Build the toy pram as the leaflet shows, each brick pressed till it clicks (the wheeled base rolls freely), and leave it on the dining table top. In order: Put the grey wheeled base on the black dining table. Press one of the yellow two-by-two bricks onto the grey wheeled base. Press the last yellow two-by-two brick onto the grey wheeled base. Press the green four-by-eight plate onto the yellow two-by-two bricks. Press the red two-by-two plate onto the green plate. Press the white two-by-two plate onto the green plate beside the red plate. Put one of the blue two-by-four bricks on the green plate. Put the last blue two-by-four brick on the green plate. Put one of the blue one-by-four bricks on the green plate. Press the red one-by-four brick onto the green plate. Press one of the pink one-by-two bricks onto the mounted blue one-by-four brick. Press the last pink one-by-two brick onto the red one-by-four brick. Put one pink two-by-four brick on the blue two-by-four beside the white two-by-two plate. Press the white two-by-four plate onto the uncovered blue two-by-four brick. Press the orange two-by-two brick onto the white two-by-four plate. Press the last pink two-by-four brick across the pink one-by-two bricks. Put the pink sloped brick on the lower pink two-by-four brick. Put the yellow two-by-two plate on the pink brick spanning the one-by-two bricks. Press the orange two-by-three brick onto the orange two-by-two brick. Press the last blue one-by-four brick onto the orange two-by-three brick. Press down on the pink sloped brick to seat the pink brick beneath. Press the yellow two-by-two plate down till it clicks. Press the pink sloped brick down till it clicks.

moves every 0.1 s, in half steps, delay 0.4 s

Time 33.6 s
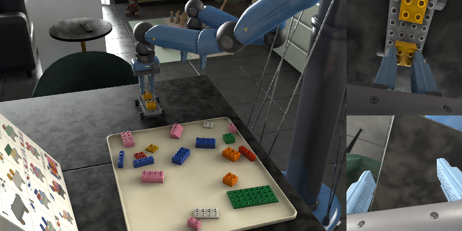C532 R518678633499600500570501428094e594640614 L473683581500600500403500474024e543614545

L503514499
L503518497
L506522496
L505520497501500498500
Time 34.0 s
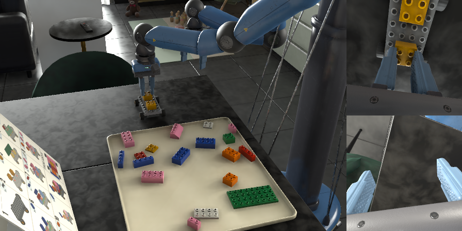C532 R518678633499600500570501428094e593640614 L473684581500600500403500474024e543614545

hold
L503510499
L501502498
L501500498
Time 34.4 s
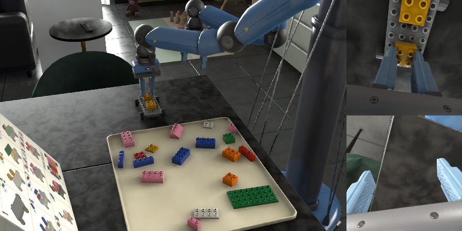C532 R518678633499600500570501428094e594640614 L473685581499600500403499474024e543614545

hold
hold
hold
hold
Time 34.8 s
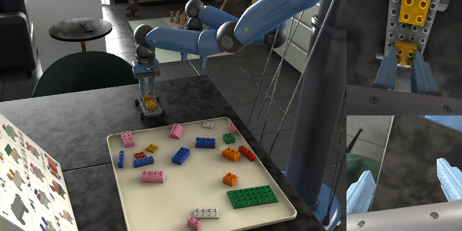C532 R518679633499600500570501428094e594640614 L473685581500600500403500474024e543614545

L500500500500500500510
L500500500500500500509
hold
hold
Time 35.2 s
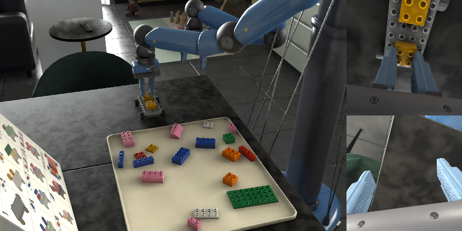C532 R518678633499600500570501428094e593640614 L473685581500600500403500474024e543614545

hold
hold
L500490500
L503482499
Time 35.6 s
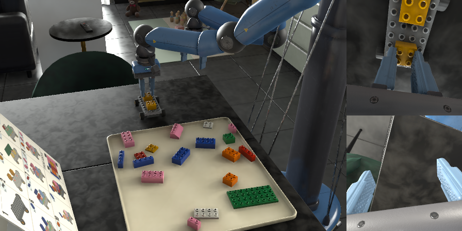C532 R518678633499600500570501428094e593640614 L473685581500600500403500474031e543614545

L512478483500498500500
L525478462500492500540
L540488435500486500540
L554500413500480500540
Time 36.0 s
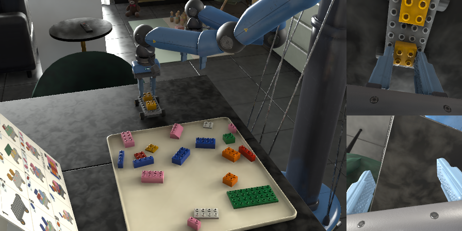C532 R518678633499600500570501428094e593640614 L473684581500600500403500474033e543615545

L562506402501472498540
L564506401501468498540
L565506399498466499535
L563506399498464499500
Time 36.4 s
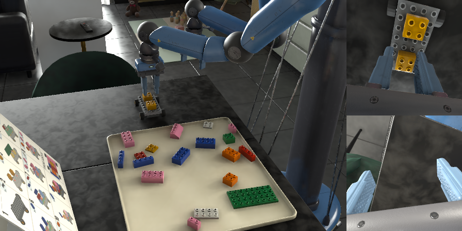C532 R518678633499600500570501428094e593640614 L478680573499600500405500469033e550623539

L563506399500462500500
L565506399501460498500
L565508399499458497500
L562508401498458499500
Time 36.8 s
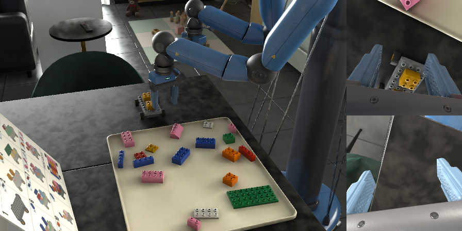C532 R518678633499600500570501428094e593640614 L491681551500600500414500448072e567634526

L563506399498456499500
L563506399498456499500
L563506399498458499500
L563506399498458499500
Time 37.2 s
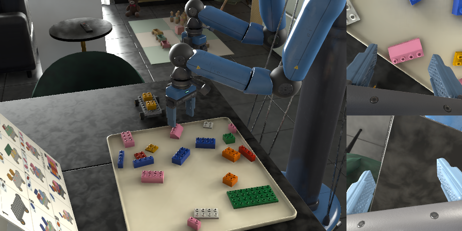C532 R518678633499600500570501428094e593640614 L505682529500600501434500425078e583640517

L562506401500458500500
L562506401501460498500
L563506399499462497500
L563506399498464499500
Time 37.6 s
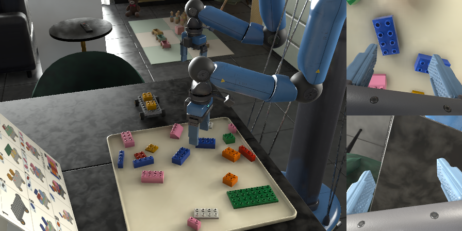C532 R518678633499600500570501428094e593640614 L519684507500600500461500408078e597642514

L564506397498466499500
L562506401498470499500
L555506409498476499500
L547506421498482499500
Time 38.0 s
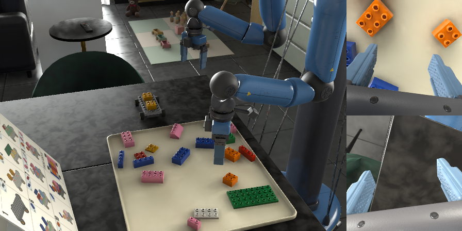C532 R518678633499600500570501428094e593640614 L533685486500600501490501400078e605642516

L534504442497488497500
L523502461499492497500
L511500480498496499500
hold
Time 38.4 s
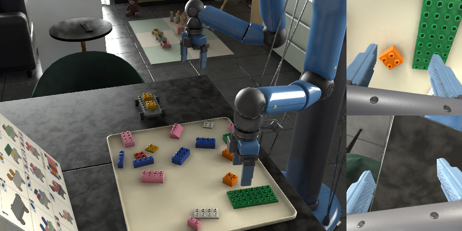C532 R518678633499600500570501428094e593640614 L546686465499600501513501401078e604642517

hold
L500500500
L500502500
L501512498
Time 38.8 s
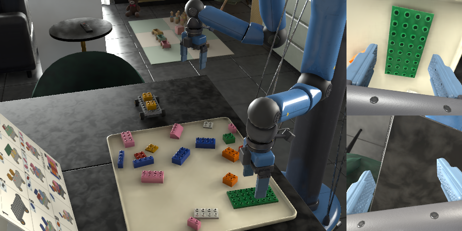C532 R518678633499600500570501428094e593640614 L552686456500600500520500402078e602642516

L499524497
L498534499
L500538500
L500532500
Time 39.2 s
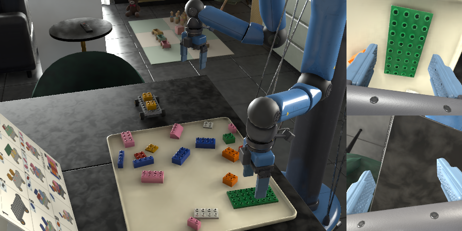C532 R518678633499600500570501428094e594640614 L552686456500600500519500402078e602642516

L500520500500500500460
L500510500500500500460
L500506500500500500460
hold
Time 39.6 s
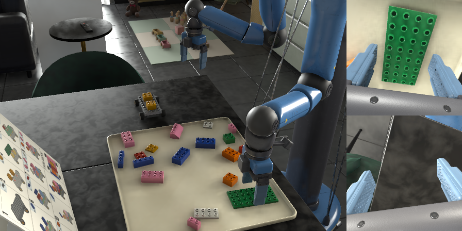C532 R518678633499600500570501428094e593640614 L551693456500600500519500402078e603642516

L500500500500500500460
L500500500500500500490
L500500500500500500490
L500500500500500500490
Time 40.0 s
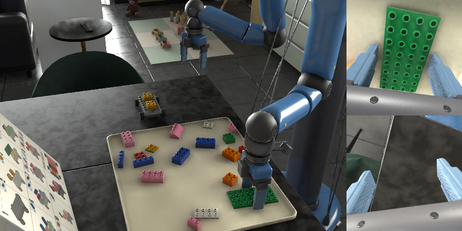C532 R518678633499600500570501428094e593640614 L551697456500600500519500402068e603642516

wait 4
L500482500
L499464502
L491452514500504500500
L483448532500508500500
L468462559500514500500
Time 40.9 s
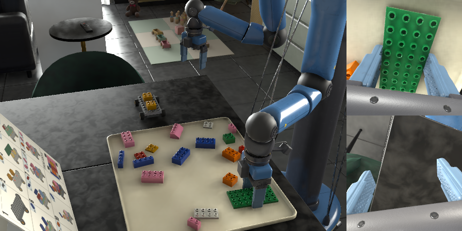C532 R518678633499600500570501428094e594640614 L551696456500600500519500402062e603642516

L453480584502522501500
L447490598502528501500
L443496603502534501500
L442496605502538501500
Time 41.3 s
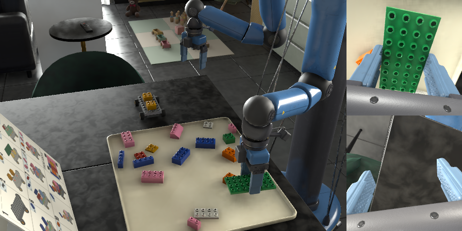C532 R518678633499600500570501428094e593640614 L549686460500600499515499401062e603642517

L442496605502542501500
L440496605502544501500
L440496606502546501500
L441494607502548501500
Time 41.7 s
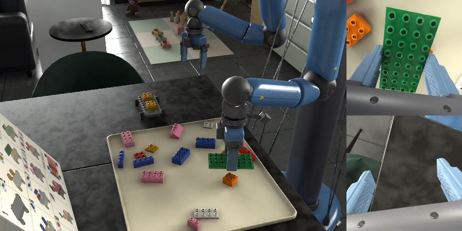C532 R518678633499600500570501428094e594640614 L537684482500600499492499400062e606642517

L441494607502548501500
L440494606502548501500
L440494606502548501500
L440496605502548501500
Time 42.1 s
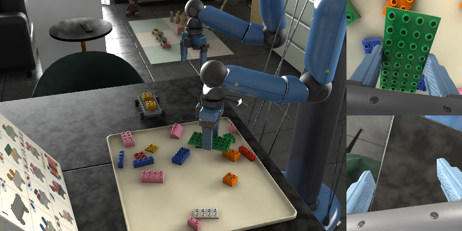C532 R518678633499600500570501428094e594640614 L524683505500600499460499408062e602642515

L440496605502546501500
L440494606502544501500
L440494606502542501500
L442494605502538501500
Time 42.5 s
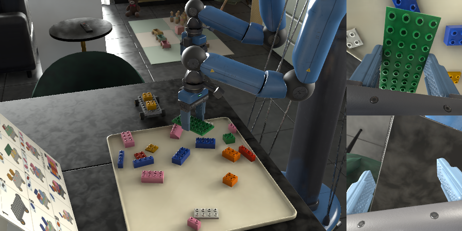C532 R518678633499600500570501428094e594640614 L512682528500600499430500428062e590641516

L443494603502534501500
L446494594502528501500
L452494581501520503500
L462498565499514502500
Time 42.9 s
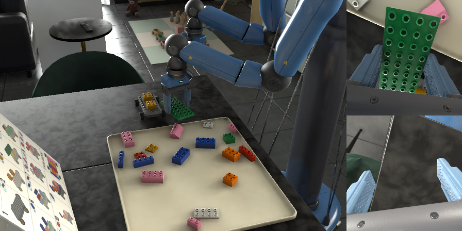C532 R518678633499600500570501428094e594640614 L499681551500600500411500454062e575638523

L473502550500508500500
L484510530
L492516512
hold
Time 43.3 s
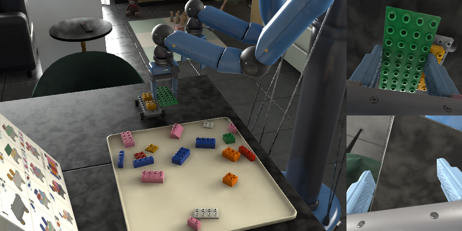C532 R518678633499600500570501428094e594640614 L488680570500600500404500472062e561630534

hold
hold
hold
L485494495
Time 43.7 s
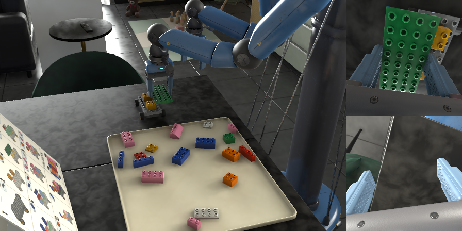C532 R518678633499600500570501428094e594640614 L485682576500600500403500474062e556626539

L467490491
L456488487
L454492487
L469502492
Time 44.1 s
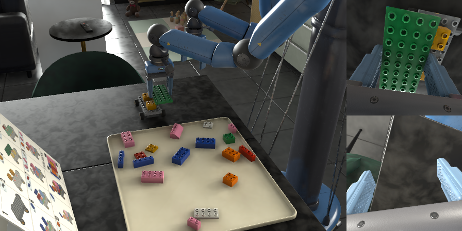C532 R518678633499600500570501428094e594640614 L485682576500600500403500474062e556626539

L489512496
L498512499
hold
hold
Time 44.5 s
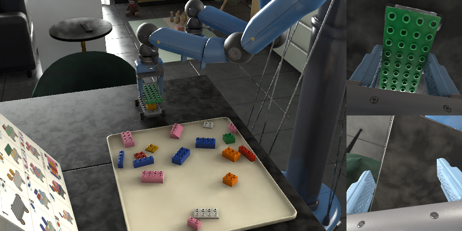C532 R518678633499600500570501428094e594640614 L475681573500600500403500474062e549621539

hold
L502502501
L502504501
L500506500
L501508498
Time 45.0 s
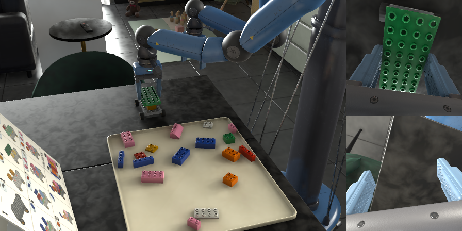C532 R518678633499600500570501428094e594640614 L475683573500600500403500474062e547620540

L503514499
L504520499
L505528497
L508534494
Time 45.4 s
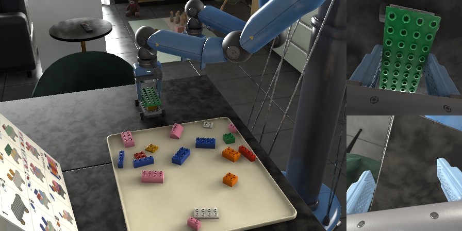C532 R518678633499600500570501428094e593640614 L475684573500600500403500474062e547620540

L508536494501500498500
L508532494
L505516497
L503504499
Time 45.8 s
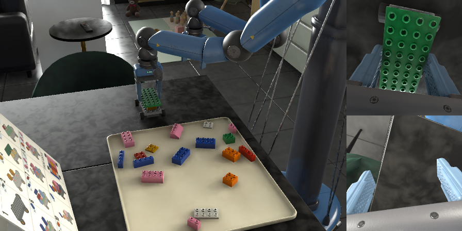C532 R518678633498600500570501428094e594640614 L475684573499600500403499474062e547620540

L502500501
hold
hold
hold
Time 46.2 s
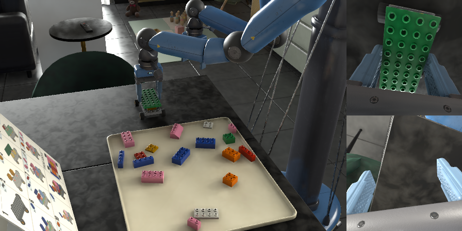C532 R518678633499600500570501428094e594640614 L475685573499600500403499474062e548620539

hold
hold
hold
hold
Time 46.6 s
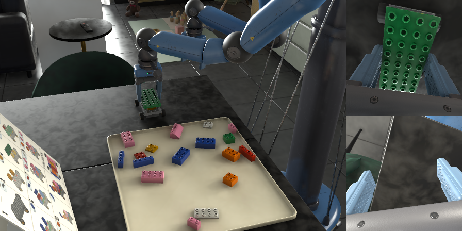C532 R518678633499600500570501428094e593640614 L475685573499600500403499474062e548621539

L501500498501500498510
hold
hold
L499500502
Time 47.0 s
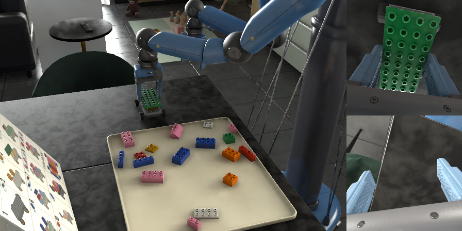C532 R518678633499600500570501428094e593640614 L475685573499600500403499474062e548621539

hold
hold
hold
L500490500
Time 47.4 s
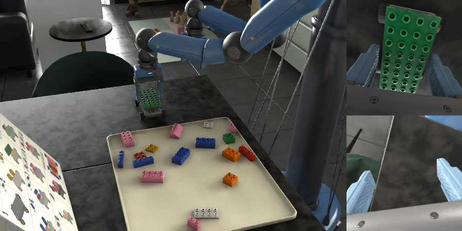C532 R518678633499600500570501428094e594640614 L475685573500600500403500474072e548620539

L501480498
L500468487
L499462472498498499462
L496476442498496499500
L495496412500494500500
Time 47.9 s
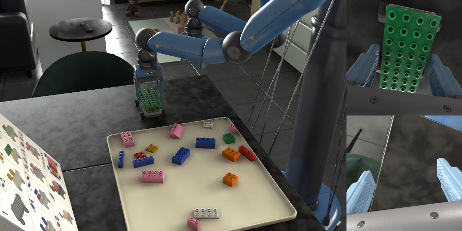C532 R518678633499600500570501428094e594640614 L475684573500600501403500474072e548620539

L495506395500492500500
L494508391500492500500
L494508391500490500500
L493508393500490500500
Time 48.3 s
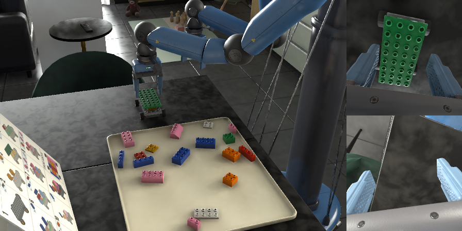C532 R518678633499600500570501428094e593640614 L475678566500600500404500473072e548622536

L494510391498490499500
L492508390498490499500
L493508393498490499500
L495508395500490500500
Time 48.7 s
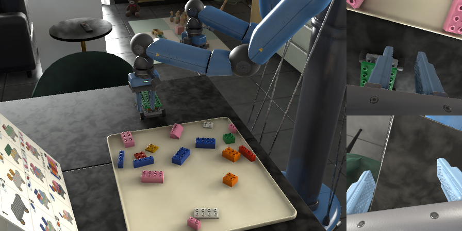C532 R518678633499600500570501428094e593640614 L473679543500600501406500466034e551626525

L495510408
L495512425497496501500
L496518454
L500522481
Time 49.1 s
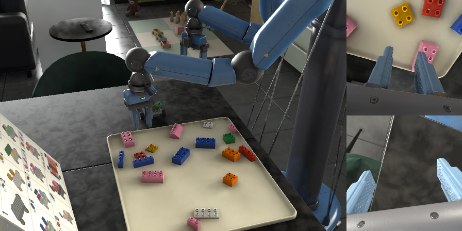C532 R518678633499600500570501428094e593640614 L472681519500600500409501459034e551627516

L500516494500500500500
hold
hold
hold
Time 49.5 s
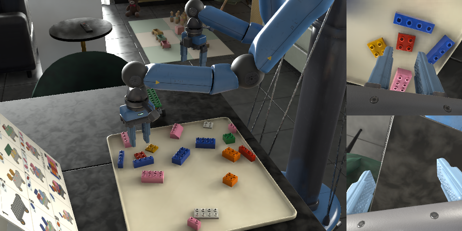C532 R518678633499600500570501428094e593640614 L471684502500600500410500456034e550626510

hold
L501518503
L501536503
L503538503
L501530503500500500465
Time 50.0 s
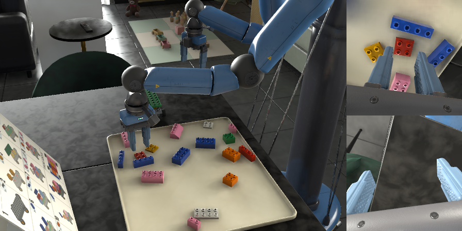C532 R518678633499600500570501428094e594640614 L471687502500600500410500456034e550626510

L500518500
L500506500
L500502500
hold
